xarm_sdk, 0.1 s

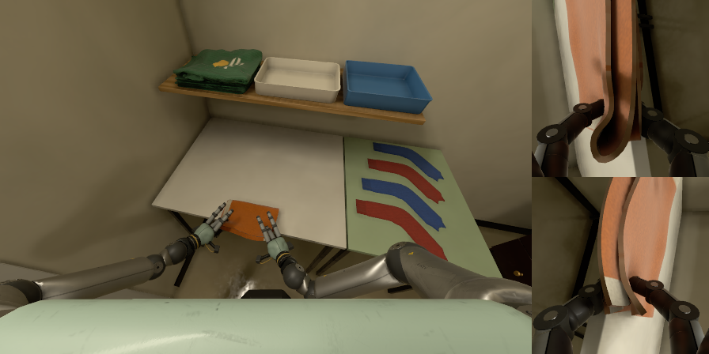R 424 -6 765, 81 38 -45, 41 19 89, 13, tips 0 -16 146, 23 103 129, 0 15 148, -23 103 129. L 465 186 764, 67 -58 -47, -35 31 -88, 18, tips 0 17 145, 23 -103 129, 0 -18 148, -23 -102 129. Base. Head 0 53. Camera 128 1 1555, 61 0 -80, 0 -100 0
right.set_servo_cartesian([424.5, -6.3, 765.0, 117.0, 0.1, 115.1])
right.set_gripper_position(90)
right.move_thumb(0.0, -16.1, 145.5)
right.move_index(23.0, 102.8, 128.9)
right.move_middle(0.0, 15.0, 147.9)
right.move_ring(-23.0, 102.8, 128.9)
left.set_servo_cartesian([465.0, 185.9, 764.2, -117.8, 0.2, -131.1])
left.set_gripper_position(119)
left.move_thumb(0.0, 17.2, 145.4)
left.move_index(23.0, -102.5, 129.1)
left.move_middle(0.0, -18.1, 147.6)
left.move_ring(-23.0, -102.3, 128.9)
base.move(0.0, 0.0, 0.0)
head.move(0.0, 52.6)

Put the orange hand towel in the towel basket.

right.set_servo_cartesian([423.4, -6.5, 766.1, 116.9, 0.2, 115.1])
right.set_gripper_position(0)
right.move_thumb(0.0, -10.1, 145.0)
right.move_middle(0.0, 6.5, 146.4)
left.set_servo_cartesian([464.1, 186.3, 765.8, -117.8, 0.2, -131.1])
left.set_gripper_position(9)
left.move_thumb(0.0, 11.3, 145.0)
left.move_index(23.0, -103.0, 129.5)
left.move_middle(0.0, -13.1, 146.7)
left.move_ring(-23.0, -102.4, 128.8)
base.move(-0.1, 0.0, 0.0)
head.move(-0.2, 52.6)
